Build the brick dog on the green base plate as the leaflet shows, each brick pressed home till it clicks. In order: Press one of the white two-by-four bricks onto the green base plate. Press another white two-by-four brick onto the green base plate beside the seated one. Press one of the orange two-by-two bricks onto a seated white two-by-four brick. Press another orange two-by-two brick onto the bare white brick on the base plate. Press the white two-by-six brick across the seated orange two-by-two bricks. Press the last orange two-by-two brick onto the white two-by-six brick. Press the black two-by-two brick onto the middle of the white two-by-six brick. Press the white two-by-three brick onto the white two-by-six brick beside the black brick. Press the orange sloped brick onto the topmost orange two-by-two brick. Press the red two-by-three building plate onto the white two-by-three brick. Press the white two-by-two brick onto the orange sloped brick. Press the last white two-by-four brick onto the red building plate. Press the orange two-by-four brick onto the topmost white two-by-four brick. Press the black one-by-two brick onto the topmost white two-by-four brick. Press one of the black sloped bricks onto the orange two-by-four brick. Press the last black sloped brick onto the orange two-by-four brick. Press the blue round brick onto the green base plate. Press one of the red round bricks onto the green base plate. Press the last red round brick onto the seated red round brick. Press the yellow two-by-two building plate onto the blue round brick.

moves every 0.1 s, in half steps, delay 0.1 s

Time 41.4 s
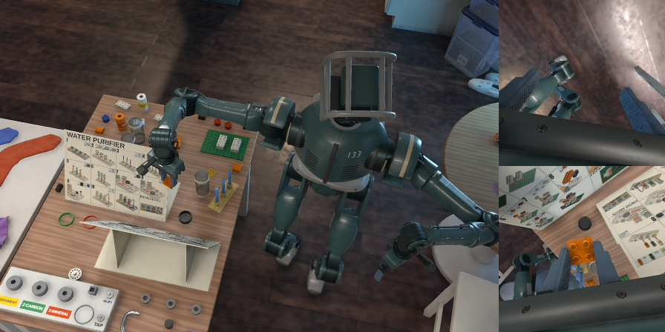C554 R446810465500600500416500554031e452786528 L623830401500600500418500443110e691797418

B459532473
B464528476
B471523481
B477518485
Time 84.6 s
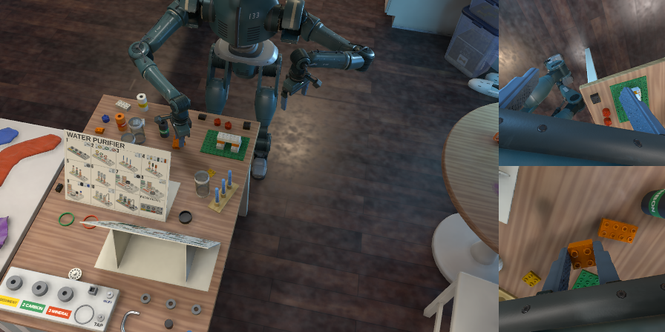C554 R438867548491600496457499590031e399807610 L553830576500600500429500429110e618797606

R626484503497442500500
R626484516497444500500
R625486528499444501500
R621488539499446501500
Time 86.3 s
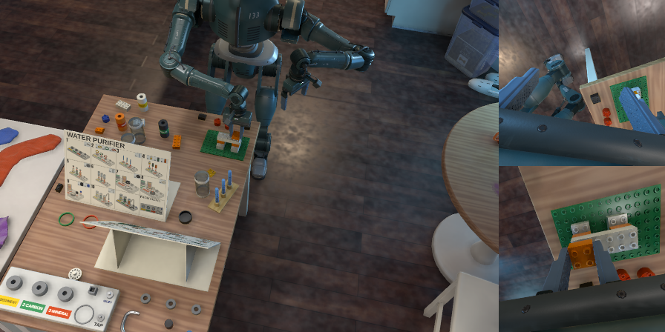C554 R496867558497599490402499522031e431807597 L553830576500600500429500429110e618797606

R500510500
R500510500
R500512500
R499516501
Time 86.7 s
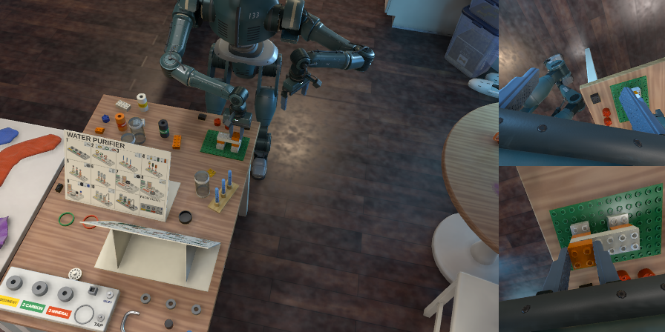C554 R496868558497599490402499522031e431808597 L553830576500600500429500429110e618797606

R499520501
R499518501
hold
hold
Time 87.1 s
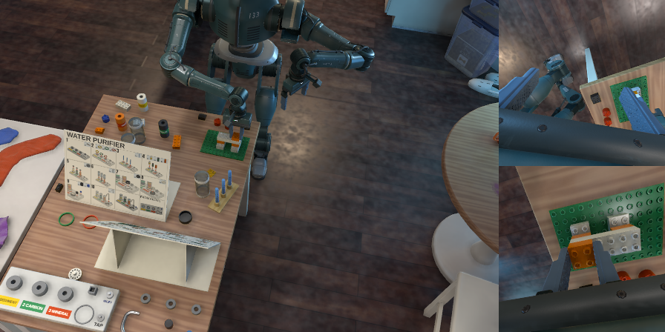C554 R496869558497599489402499522031e431808598 L553830576500600500429500429110e618797606

R499518501
R499522501
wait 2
R499514501501500501511
R499506501
R500498500500500500500
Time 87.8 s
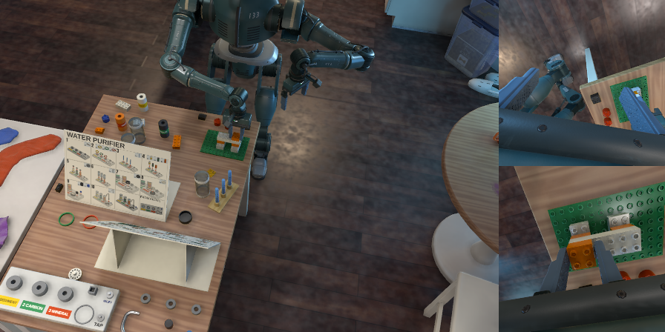C554 R496870559497599490402499522039e431808598 L553830576500600500429500429110e618797606

hold
hold
hold
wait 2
R500480500500500500506
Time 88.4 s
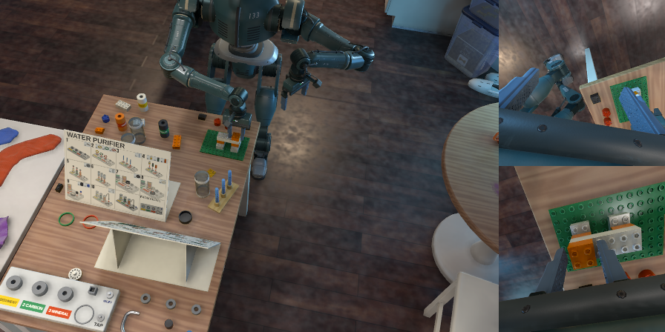C554 R496870559497599490402499522042e431808598 L553830576500600500429500429110e618797606

R503460505
R513452533504498498500
R523464564507494498500
R533496592510492498500
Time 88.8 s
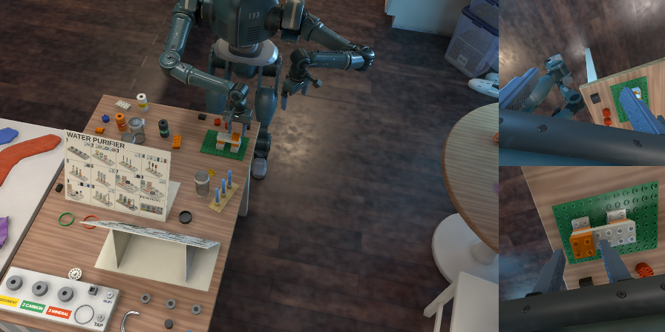C554 R497863561498600491402500521048e430805597 L553830576500600500429500429110e618797606

R537526603510492498500
R538548604510492498500
R535554593510494498500
R523554564507496498500
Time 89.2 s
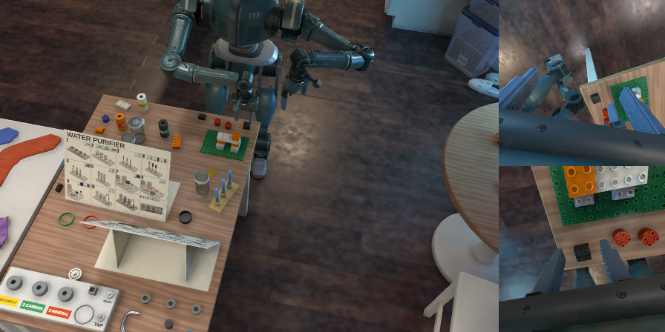C554 R504866581500600497401500516048e431810598 L553830576500600500429500429110e618797606

R512548532
R505530510501498499500
hold
R500500500
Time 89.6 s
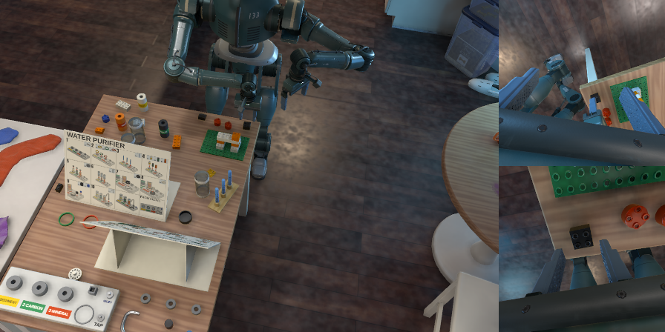C554 R508875590500600500401500514048e433816600 L553830576500600500429500429110e618797606

hold
R500504500
R498520496500500503500
R497536495
R498544496
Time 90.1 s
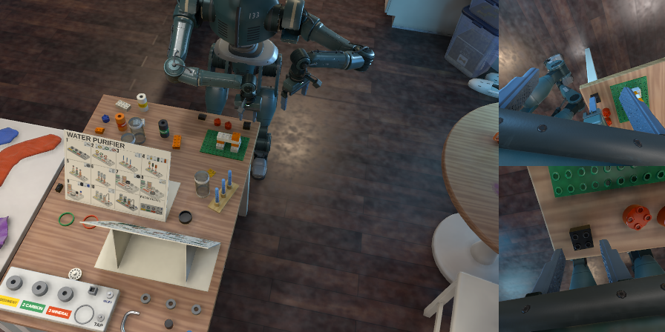C554 R507877590500600500401500513048e434816600 L553830576500600500429500429110e618797606

R499544499
R500528500
hold
hold
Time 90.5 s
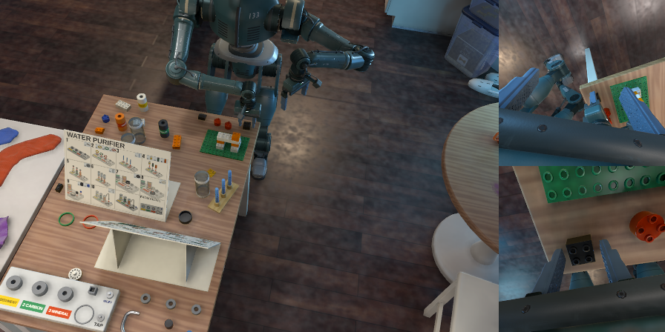C554 R507885590499600500401499513048e434820601 L553830576500600500429500429110e618797606

R500500500
R500500500500502500460
R500500500500502500460
R500500500500500500460
R500500500500498500463
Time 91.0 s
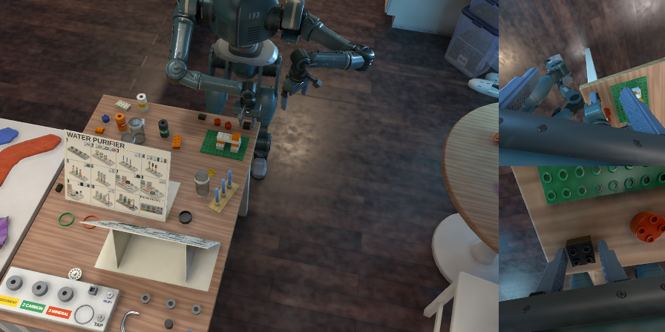C554 R507885589499600500401499514037e434820601 L553830576500600500429500429110e618797606

hold
R500500500500500500500
hold
hold
R500476500
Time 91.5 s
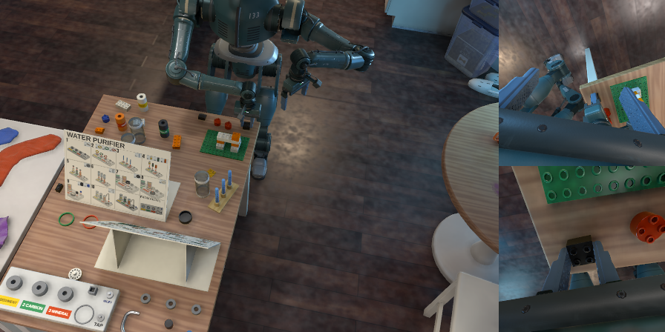C554 R507885589499600500401499514031e434820601 L553830576500600500429500429110e618797606

R496452499500496500500
R474432496500478500500
R449426494500456500500
R426440490501436501500
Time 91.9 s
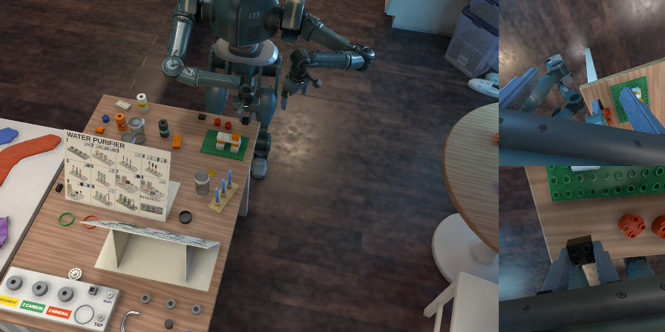C554 R504875589500600500400500503031e432815600 L553830576500600500429500429110e618797606

R418462483501424501500
R426474472501418501500
R441478458500414500500
R463478440500412500500
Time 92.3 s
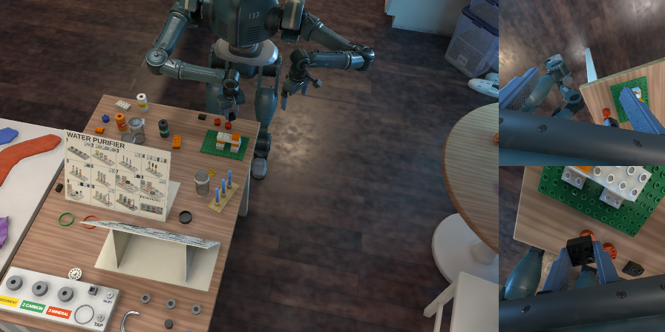C554 R488866585500600500413500450031e417806601 L553830576500600500429500429110e618797606

R483480426500414500500
R501482415499418501500
R509490414499424501500
R509512439499444501500
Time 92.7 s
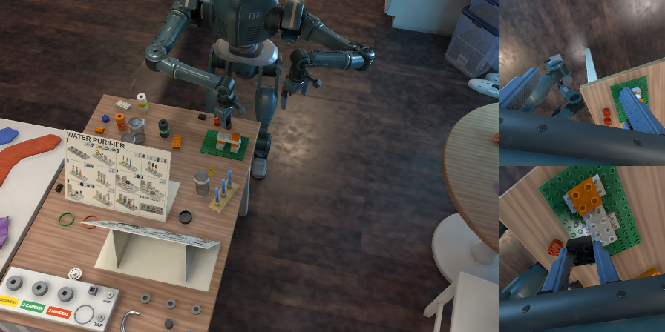C554 R485863569500600500457500410031e416801600 L553830576500600500429500429110e618797606

R505528464500466500500
R502526486
R501510496499496499500
hold
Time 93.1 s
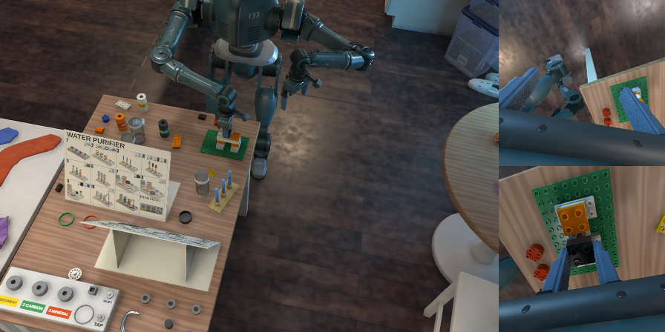C554 R486867562500600501477501403031e422802598 L553830576500600500429500429110e618797606

hold
R504502498500498500500
R510502498
R510504498
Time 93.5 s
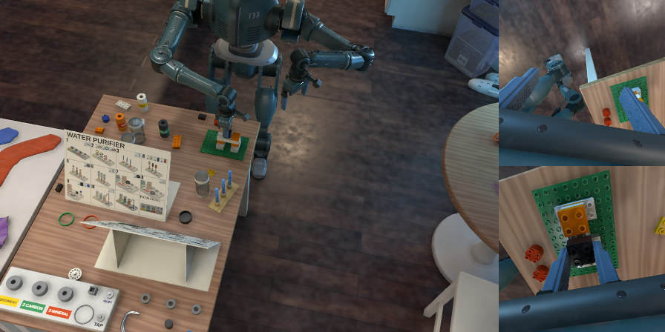C554 R487867562500600500478500402031e422802598 L553830576500600500429500429110e618797606

R506504500
R503506500
R500508500
R500508500
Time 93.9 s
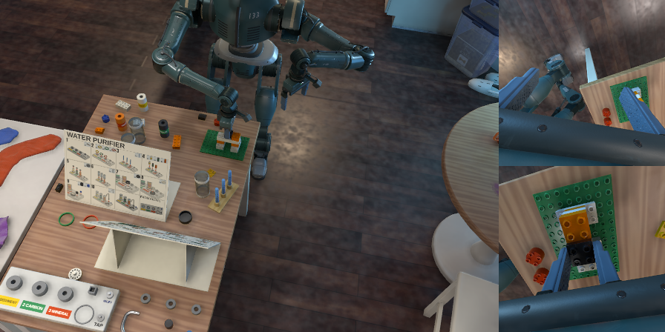C554 R488868562500600500478500402031e423802598 L553830576500600500429500429110e618797606

R500508500
R500510500
R500514500
R500518500
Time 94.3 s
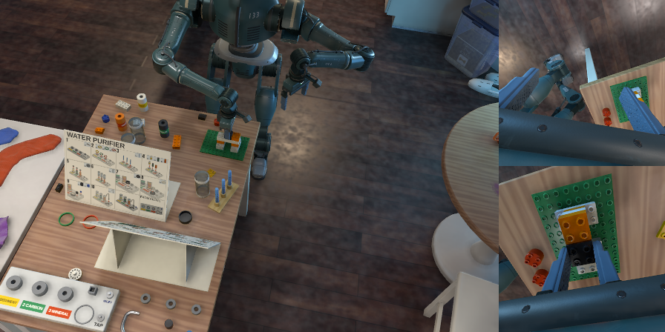C554 R488869562500600500478500402031e423803598 L553830576500600500429500429110e618797606

R499520501
hold
R499518501500498500500
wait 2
R499510501500500500511
R499504501
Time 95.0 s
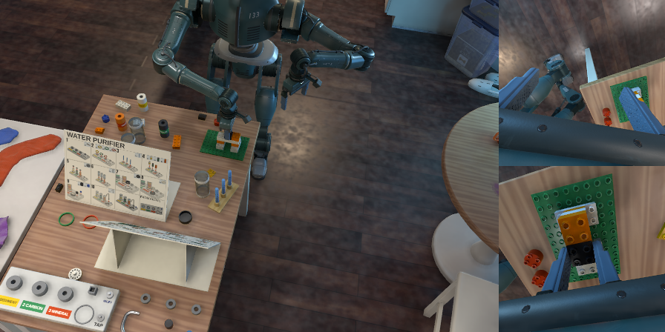C554 R488870562500600500478500402031e423803598 L553830576500600500429500429110e618797606

R500502500
hold
hold
hold
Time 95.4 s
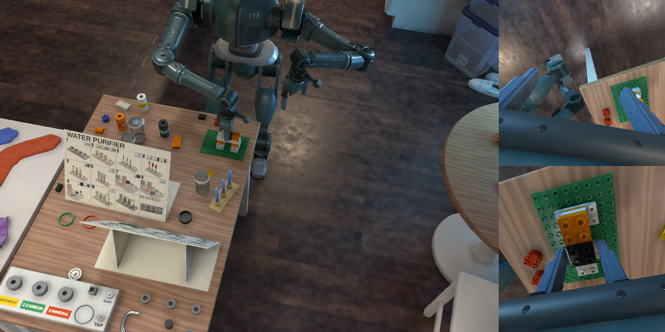C554 R488870562500600500478500402042e423804598 L553830576500600500429500429110e618797606

hold
hold
R497476506500500500506
R491452513500506500500
R462440528501528496500
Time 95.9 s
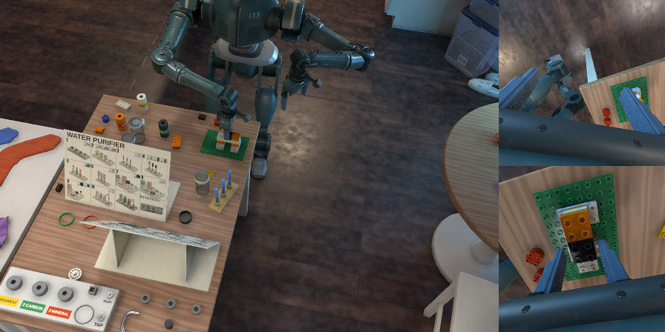C554 R488867562500600500478500402047e423803598 L553830576500600500429500429110e618797606

R432444543502550491500
R409456553504566490500
R403470558507572490500
R401478559509574490500
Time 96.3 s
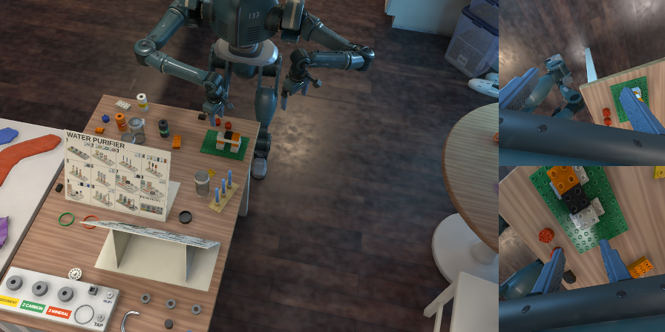C554 R473856572506600500444503417048e406798604 L553830576500600500429500429110e618797606

R401482559511576488500
R400482558512576489500
R400484555514576491500
R398486551516576491500
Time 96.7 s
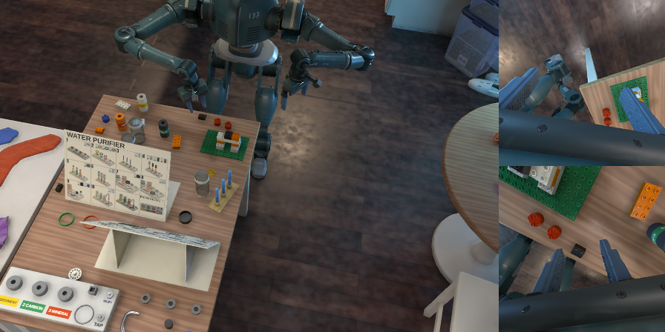C554 R452852584514599501410513458048e384798621 L553830576500600500429500429110e618797606

R396488547516576491500e434486613
R396492538518576492500e447480608
R395498527518578492500
R394506513519578493500
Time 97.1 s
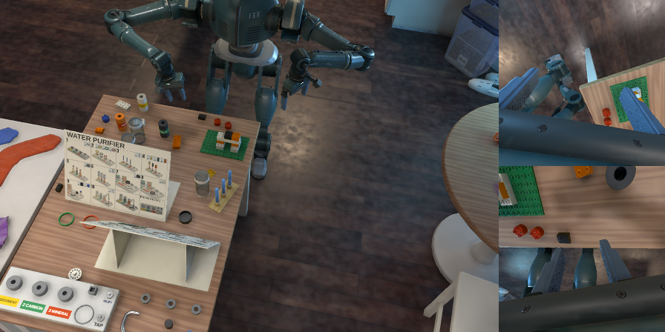C554 R431850593521598502403521515048e370795645 L553830576500600500429500429110e618797606

R394510502520578496500
R395524495522578496500
R396534487522576496500
R398548482522574496500
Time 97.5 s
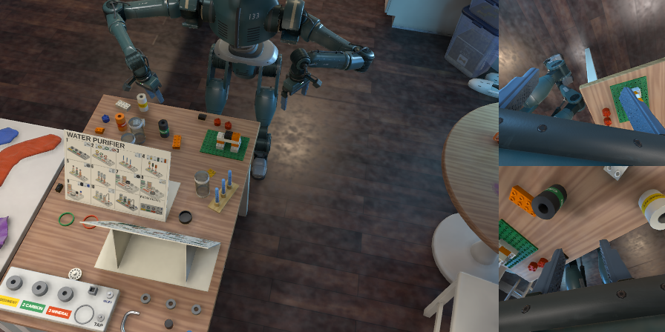C554 R409853593527596503428518567048e366794660 L553830576500600500429500429110e618798606

R403556480522572496500
R407566478524570494500
R415572481522562496500
R441570488515544498500e506512476
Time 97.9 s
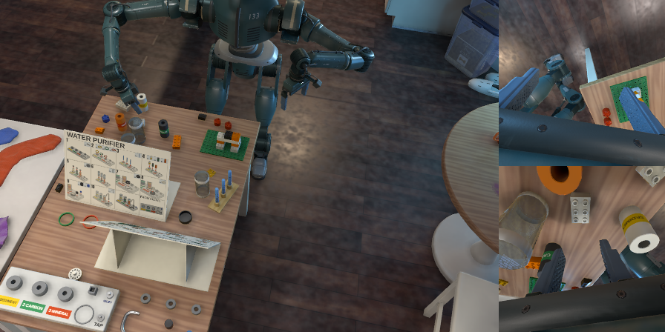C554 R389865589533594504472506596048e366797661 L553830576500600500429500429110e618798606

R470560492507524501500
R488536495
hold
R500500500500500500500
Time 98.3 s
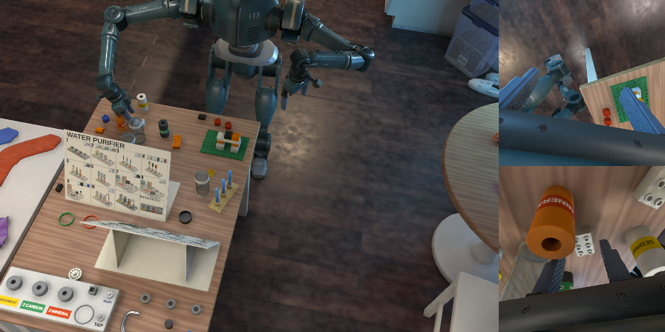C554 R382876588534594504488500599048e367799656 L553830576500600500429500429110e618797606

hold
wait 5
R501500499
hold
hold
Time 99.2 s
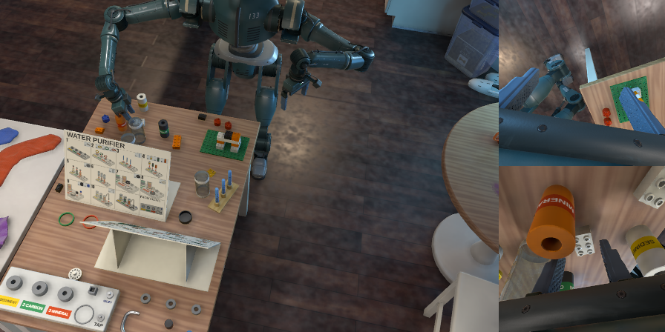C554 R383875588534594504488500599048e367799656 L553830576500600500429500429110e618797606

hold
R507516501
R516534503
R519544503
R516542503
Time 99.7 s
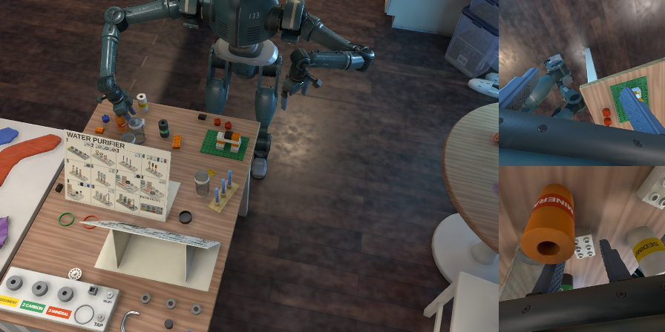C554 R384879588534594504488500599048e367800656 L553830576500600500429500429110e618797606

R509526502
hold
hold
hold
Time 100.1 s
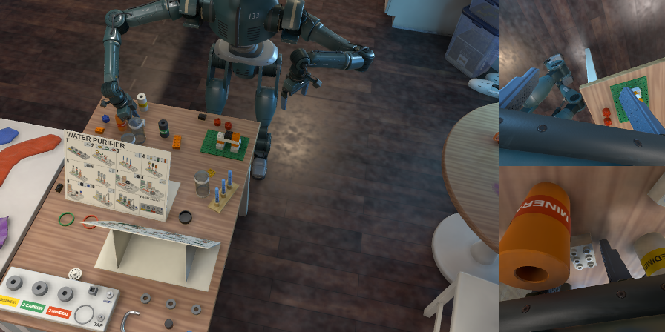C554 R386884589534594504488500599048e368802655 L553830576500600500429500429110e618797606

R500500500500500500460
R500500500500500500460
R500500500500500500460
R500500500500500500463
hold
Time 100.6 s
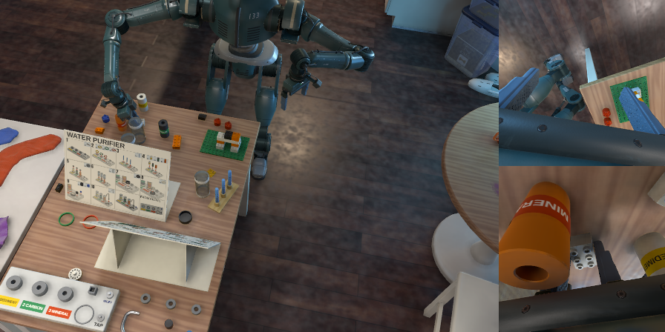C554 R386884589534594504488500599031e368802655 L553830576500600500429500429110e618797606

hold
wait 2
R500476500
R506452500500496500500
R530436503493476505500
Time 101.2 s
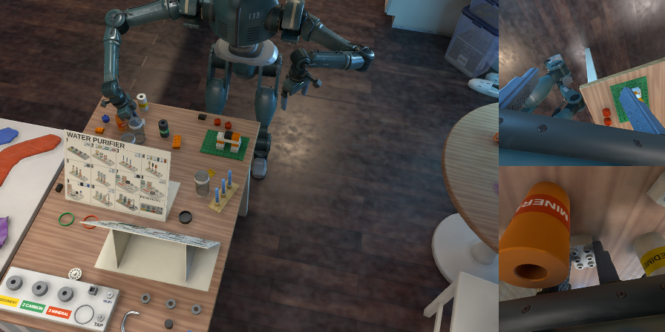C554 R386883589534594504488500599031e368802655 L553830576500600500429500429110e618797606

R558436507486456509500
R581450508482438514500
R591470509482430514500
R597484509485426514500
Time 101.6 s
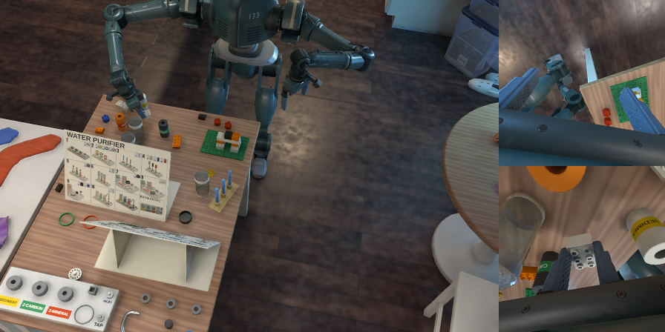C554 R397870589527596504461507592031e367798657 L553830576500600500429500429110e618797606

R597488509487424515500
R595490507489424515500
R595490505491424513500e523500432
R592490499494424513500
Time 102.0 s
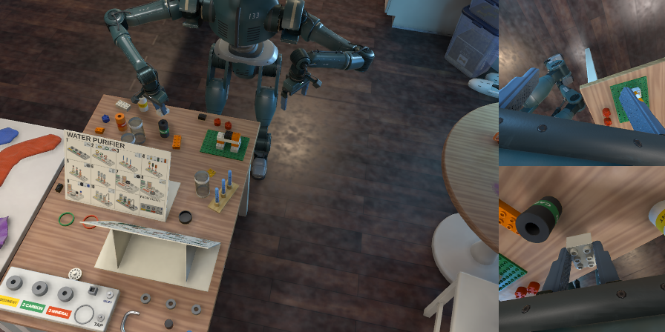C554 R417867591513599506418507557031e369799649 L553830576500600500429500429110e618797606

R593490492495422514500
R590490484498422514500
R588490474501422514500
R584490466505424515500
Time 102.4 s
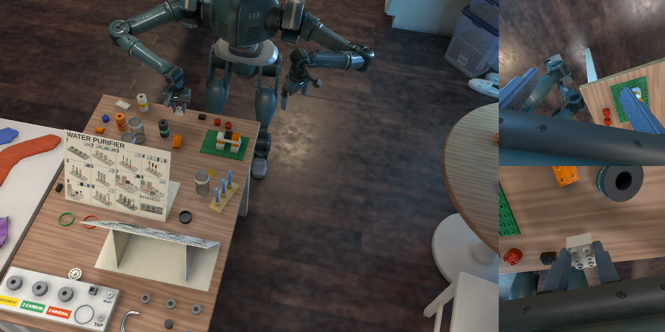C554 R436865589499600506400499503031e377800631 L553830576500600500429500429110e618797606

R583490459506424514500
R581488452509424514500
R581488446512424513500
R579488445514424515500
